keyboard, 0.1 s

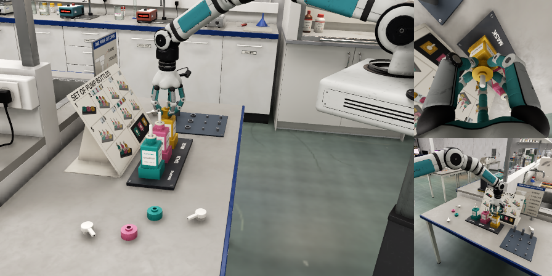R -125 487 1293, -1 100 0, -15 0 -99, 40, tips 0 -28 147, 26 -9 147, 16 22 147, -16 23 146, -27 -9 147. Base. Camera 633, 2 42 91, 100 -4 0

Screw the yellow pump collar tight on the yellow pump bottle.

> x16 thumb 0 -3 0 little -3 -1 -1
